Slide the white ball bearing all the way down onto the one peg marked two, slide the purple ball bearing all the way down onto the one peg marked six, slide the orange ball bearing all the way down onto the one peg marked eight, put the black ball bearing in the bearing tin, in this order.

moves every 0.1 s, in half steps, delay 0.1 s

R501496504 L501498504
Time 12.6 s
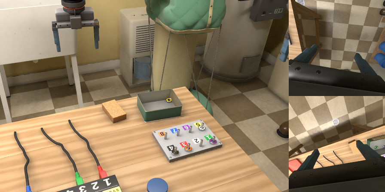C536 R447616472500600500597500525110e387557585 L624612463500600500597500525110e711572554

hold
R499496504
R497498505 L502496501
R494500508500502500500
R492500508
R490500509500502498500
R487502507500502498500
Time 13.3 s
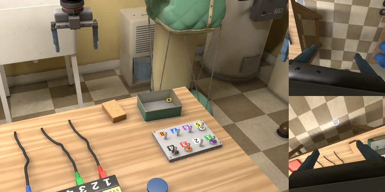C536 R446616473500600500597500525110e386559585 L625612463500600500597500525110e711572554

R487504507500504498500e501502496
R486506510e501498498
R484508512500504500500
R484508512500504498500
R484510512501504498500
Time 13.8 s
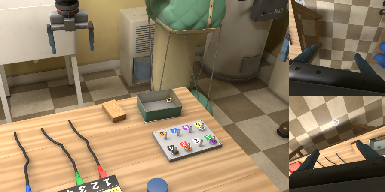C536 R443618474502600500597498522110e384563588 L624612463500600500597500525110e711572554

R486512511501504498500
R488514511501504498500
R488518511501504498500e495530497
R490518511501504498500e493542497
R494520510501504496500e494550493
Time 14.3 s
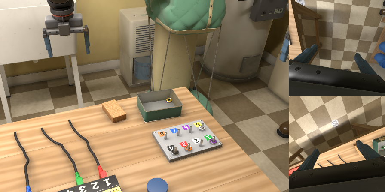C536 R439623475504600501598495518110e382569590 L625612463500600500597500525110e711572554

R497520507e495564487
R503522503501502496500e496576482
R506524501e498586476
R510524500501500498500e500592473
R514522497501500496500e503592469
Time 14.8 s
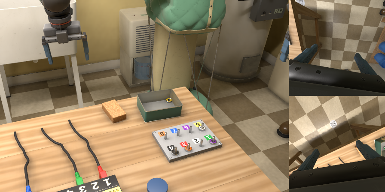C536 R438630475508600502598492515110e381577590 L625613463500600500597500525110e711572554

R519522495501500496500e505596470
R523520495501500498500e508590465 Le488504491
R527520494501498498500e512586462
R534518488e516584455
R540518485501496498500e518576455
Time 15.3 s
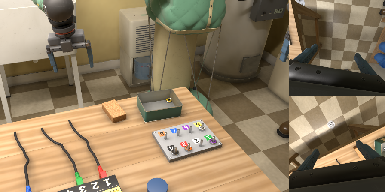C536 R443636473511599503598488516110e382591585 L624612463500600500597500525110e711572554

R538512485501496498500e522560452
R540510486500496500500e523556451
R543506484500496500500e525548449
R547504483500494500500e528546446
R549502480498494500500e530544446
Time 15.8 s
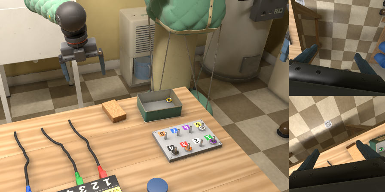C536 R454640468512599505597487519110e386603575 L625612463500600500597500525110e711572554

R551500482498494500500e530534446
R549496482499494502500e532530445
R551492482499494502500e532524445
R554490483499492502500e534520445 L501496504
R550488484499492502500e535520447
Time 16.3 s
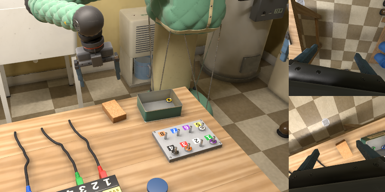C536 R467641462511599505596488525110e393609564 L625612463500600500597500525110e711572554

R548486485499494504500e533512449
R548486485497494505500e533508449
R546482485497494505500e535506449
R544482488497494505500e531506456
R540480488497494503500e531502458
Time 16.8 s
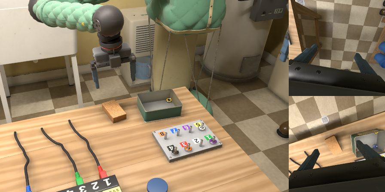C536 R478638458507600504595492530110e399611553 L624613463500600500597500525110e711572554

R537482489497496503500e530500460
R535482490497496505500e530496460
R533482492497496505500e527500465
R527482494499496502500e527502467
R525484494499496502500e526500469
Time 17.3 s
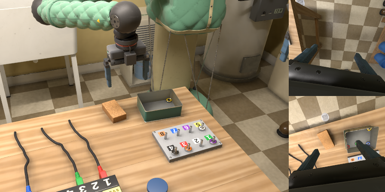C536 R488634454503600502594496535110e405609545 L624612463500600500597500525110e711572554

R521484495497498503500e524500472
R518486498497498503500e519498477
R516488498499498502500e518500479
R512490499e516502482
R508494500e511502487
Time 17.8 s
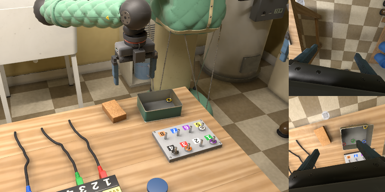C536 R494631452501600500593499537110e408607540 L624612463500600500597500525110e711572554

Re510506489
hold
hold
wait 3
R503494505
R503492505
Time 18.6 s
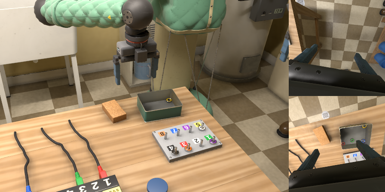C536 R495631452500600500593499537110e409607540 L624612463500600500597500525110e711572554

hold
hold
hold
R516496496500498500493
R534496488500498500476
R560498478
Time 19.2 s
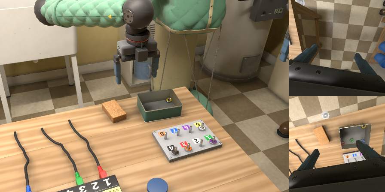C536 R496630452501600500593499538110e410607539 L624612463500600500597500525110e711572554

R581500469499500502460
R590502464e576510431
R590504464500500500483e571488436
R588506465e572490440
R588512465498500499483e578502440
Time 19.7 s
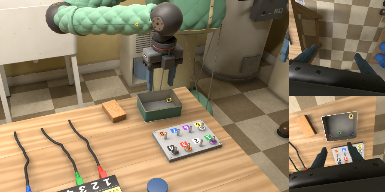C536 R516632443500600501592500538053e425608525 L624613463500600500597500525110e711572554

R586520465
R586526465
R581536467500500500500
R577544470
R562546477
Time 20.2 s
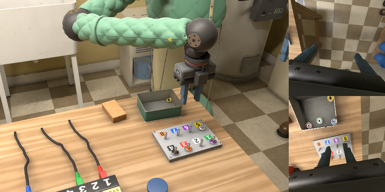C536 R539639433500600501592500538036e443610512 L625612463500600500597500525110e711572554

R544542486
R527534492
R516522496
R506508499
hold
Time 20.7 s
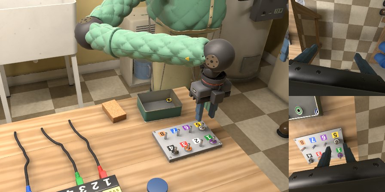C536 R549649429500600501592500538036e452615508 L624612463500600500597500525110e711572554

hold
hold
R499510506
R498524509e502510501
R497526507
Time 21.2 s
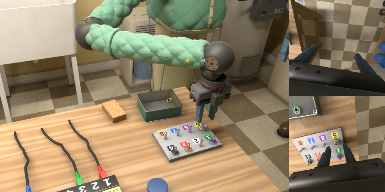C536 R549652429500600500592500538036e452616508 L625612463500600500597500525110e711572554

R499520504
R501524504
R500526502
R500520502
R500512502
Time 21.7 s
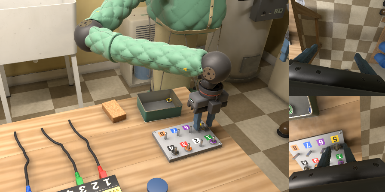C536 R549659430500600500592500538036e451618509 L624612463500600500597500525110e711572554

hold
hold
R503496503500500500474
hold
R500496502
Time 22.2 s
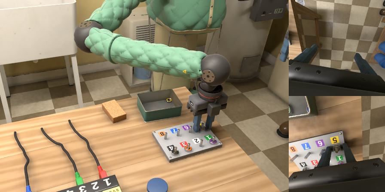C536 R549661430500600500592500538036e451619510 L624612463500600500597500525110e711572554

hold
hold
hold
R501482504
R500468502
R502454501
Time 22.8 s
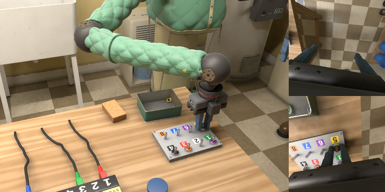C536 R549660430500600501592500538021e451619510 L624612463500600500597500525110e711572554

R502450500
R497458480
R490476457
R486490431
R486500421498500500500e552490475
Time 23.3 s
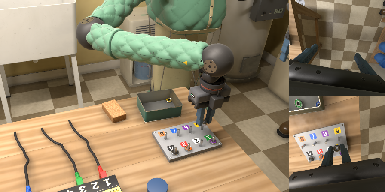C536 R547650423500600501592499538021e454615507 L624612463500600500597500525110e711572554

R487508437
R491510463
R496506484
hold
hold
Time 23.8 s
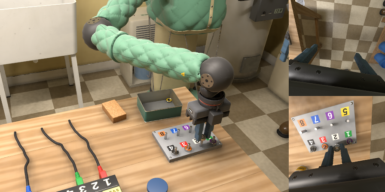C536 R545653411500600500592500538021e460613504 L624612463500600500597500525110e711572554

R500498502
R500498502
hold
R500498502
R500502502
R503504503
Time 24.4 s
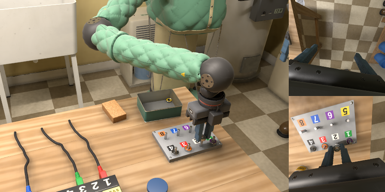C536 R545653411500600500592500538021e460613504 L625612463500600500597500525110e711572554

R503504503
hold
R500502502
R500502502
R500506502
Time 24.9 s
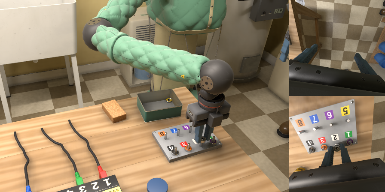C536 R545655411500600500592500538021e460614505 L624612463500600500597500525110e711572554

R501506504
R501508504
R500506502
R500508502
R501508504
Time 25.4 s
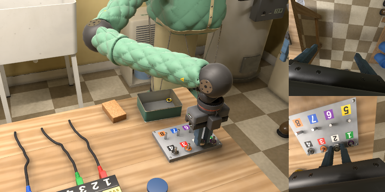C536 R545657411500600500592500538021e460616505 L624612463500600500597500525110e711572554

R501508504
R500506502
R500506502
R501504504
hold
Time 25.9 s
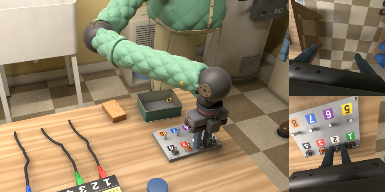C536 R545660411500600500592500538021e460617505 L624612463500600500597500525110e711572554

hold
R500498502500500500513
hold
hold
hold
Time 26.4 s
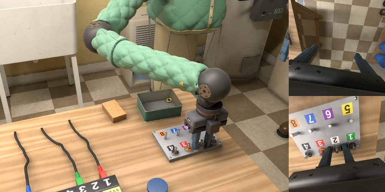C536 R545661411500600500592500538034e460617505 L624612463500600500597500525110e711572554

R503494503
hold
hold
hold
R500482502
R500468502
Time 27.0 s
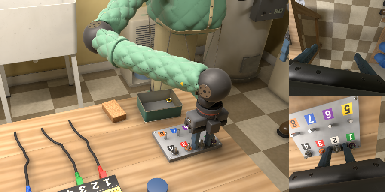C536 R545661411500600500592500538034e460617505 L624612463500600500597500525110e711572554

R500454502
R503450503e518480490
R514458507
R526474512
R539492518
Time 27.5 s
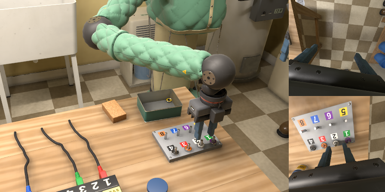C536 R546651411500600500592500538034e460612504 L624612463500600500597500525110e711572554

R544500520
R537508518
R523512511
R510508506
hold
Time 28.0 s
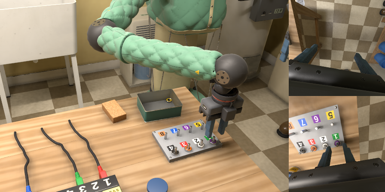C536 R554652415500600500592500538034e464614503 L624612463500600500597500525110e711572554

hold
hold
R502504501
R502516501
R503526503
R501530504
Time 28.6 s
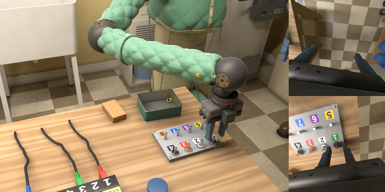C536 R555655415500600500592500538034e465615503 L625612463500600500597500525110e711572554

R501524504
R500514502
hold
hold
R500496502500500500476
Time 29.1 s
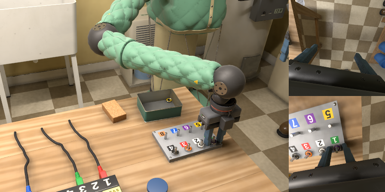C536 R555661415500600500592500538034e465618504 L624612463500600500597500525110e711572554

hold
hold
hold
hold
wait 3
R503482503
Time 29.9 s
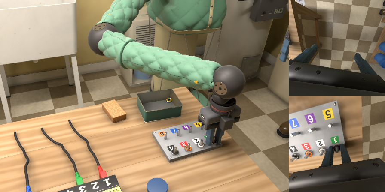C536 R555661415500600500592500538021e465618504 L624612463500600500597500525110e711572554

R503468503e515486492
R500454502
R497450505
R481460517
R464474529
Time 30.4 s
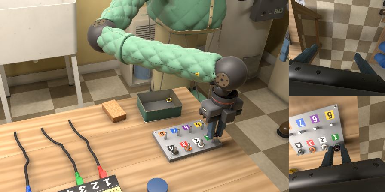C536 R554653415500600500592500538021e464614503 L624612463500600500597500525110e711572554

R442490540
R433500547
R444508540
R467512526
R487508513
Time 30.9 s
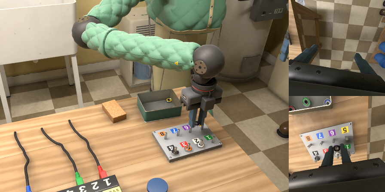C536 R541651424501600500592500538021e449615510 L624612463500600500597500526110e711572554

hold
hold
L501496504
hold
R501496504
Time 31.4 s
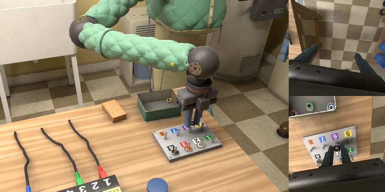C536 R539653425500600500592500538021e447616511 L624612463500600500597500525110e711572554

R503500503
R502502501 L502498501
R500504502
R500504502
R500504502
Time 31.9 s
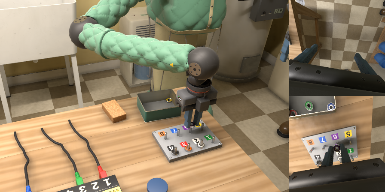C536 R539654426500600500592500538021e447616511 L625612463500600500597500525110e711572554

R501502504
R501502504
R502504501
R502506501
R500506502e513500493
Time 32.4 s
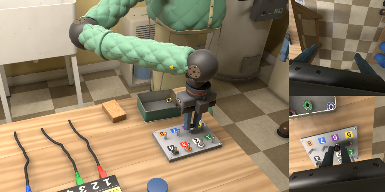C536 R539656426500600500592500538021e447617511 L624612463500600500597500525110e711572554

R501506504e509502496
R500506502
R501508504
R502508501
R502506501
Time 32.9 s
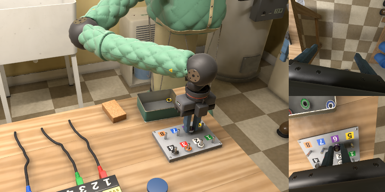C536 R539658426500600500592500538021e446617512 L624612463500600500597500525110e711572554

R501506504
R501504504
hold
hold
R502498501500500500513
hold
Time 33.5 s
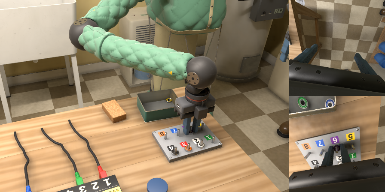C536 R539661426500600500592500538021e446618512 L624612463500600500597500525110e711572554

hold
hold
hold
L501496504
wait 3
R501482504
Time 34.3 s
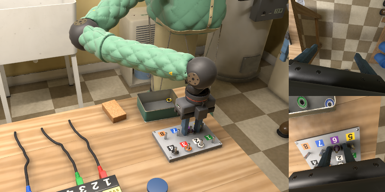C536 R539661425500600500592500538034e447618512 L624612463500600500597500525110e711572554

R501466504
R500454502
R500450498
R497460480
R492474457
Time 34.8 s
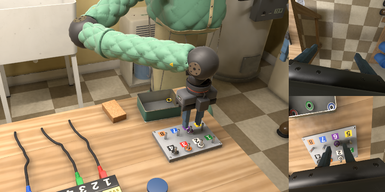C536 R539652425500600500592500538034e447615511 L624612463500600500597500525110e711572554

R486490433
R484500424e557490470
R487508437
R493510461
R496508484
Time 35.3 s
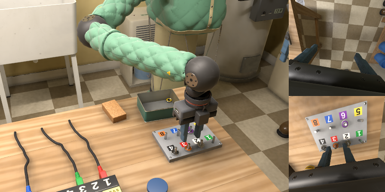C536 R535652408500600501592499538034e455612506 L624613463500600500597500525110e711572554

hold
R500496502
hold
R502498501
R502506501
R500516502
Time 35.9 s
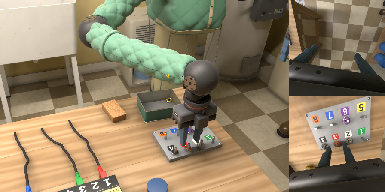C536 R535653407500600500592500538034e456613506 L625612463500600500597500525110e711572554

R501524504
R501528504
R500522502
R500514502
hold
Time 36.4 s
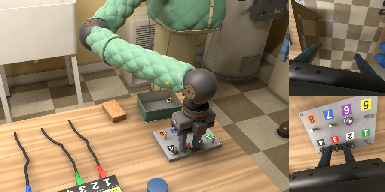C536 R535660407500600500592500538034e456616506 L624612463500600500597500525110e711572554

R503498503
R503496503500500500476
hold
R500496502
hold
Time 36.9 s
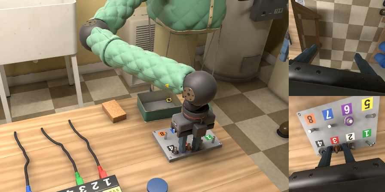C536 R535661407500600500592500538023e456616507 L624612463500600500597500525110e711572554

hold
hold
R500482502
R500466502
R501452504
R499450504
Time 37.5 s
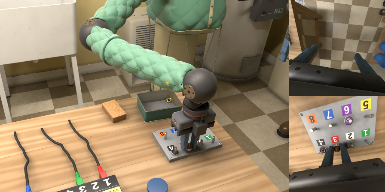C536 R535658407500600500592499538021e456615506 L624612463500600500597500525110e711572554

R483458514e498484499
R462474530
R440490543
R431502549
R446508540 L500496502
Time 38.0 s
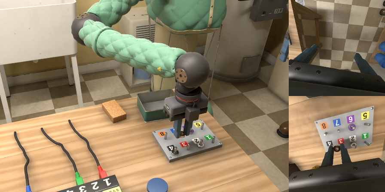C536 R527650412500600500592500538021e447612510 L624612463500600500597500525110e711572554

R467512526
R489508513
R497500505 L505500503
L503498503
hold
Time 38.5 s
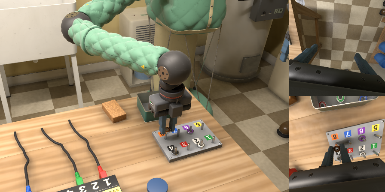C536 R519653418500600500592500538021e439613515 L624612463500600500597500525110e711572554

hold
R500496502
R502498501
R502502501
R500504502 L500498502
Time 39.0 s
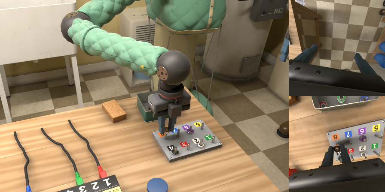C536 R519653418500600500592500538021e439614515 L625612463500600500597500525110e711572554

R500504502
R501502504
R501502504
R500502502
R500506502
